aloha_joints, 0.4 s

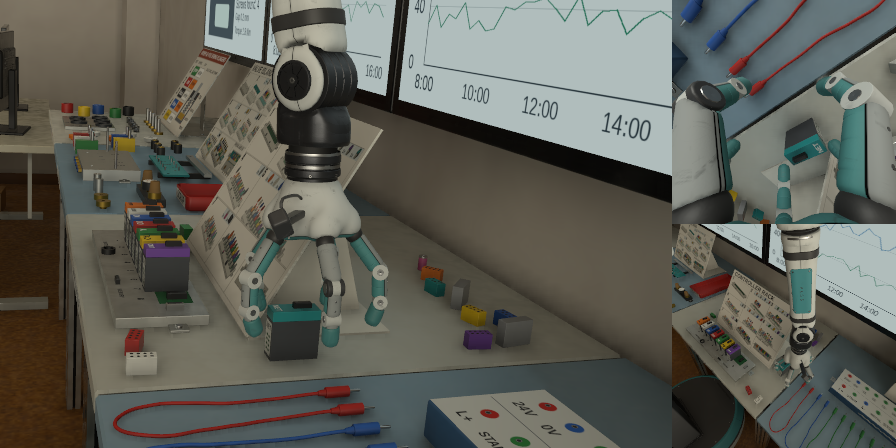R joints 50 78 89 1 10 -143, 384 -390 853, 5 -5 -100, -3 100 -5, 123, tips 0 -69 147, 66 -22 146, 41 57 147, -41 56 146, -66 -21 146. Torso joints 983. Base. Camera 124 -1185 1160, 32 92 -24, 95 -31 9
[0.879, 1.354, 1.546, 0.011, 0.170, -2.490, 0.78, 0.000, -0.069, 0.147, 0.066, -0.022, 0.146, 0.041, 0.057, 0.147, -0.041, 0.056, 0.146, -0.066, -0.021, 0.146, 0.983, 0.000, 0.000, 0.000]

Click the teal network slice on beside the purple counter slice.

[0.879, 1.386, 1.519, 0.022, 0.160, -2.503, 0.75, 0.000, -0.067, 0.147, 0.064, -0.021, 0.147, 0.040, 0.054, 0.147, -0.040, 0.055, 0.147, -0.064, -0.021, 0.147, 0.983, 0.000, 0.000, 0.000]
